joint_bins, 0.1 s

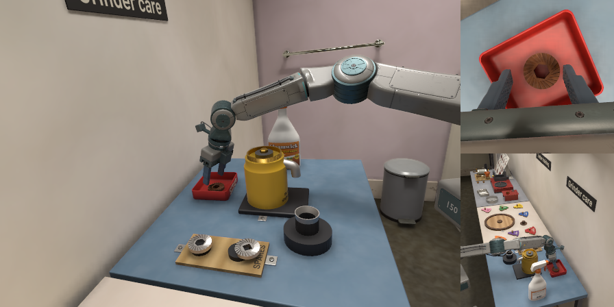R joints 41 72 53 50 -63 60 -142, 763 -300 939, 28 -18 -94, -57 -82 -1, 64. Torso joints 568. Base. Camera 633 490 1320, 8 -93 -36, -99 -4 -12

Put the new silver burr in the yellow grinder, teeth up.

126 122 128 137 129 128 130 149 128 128 128 128
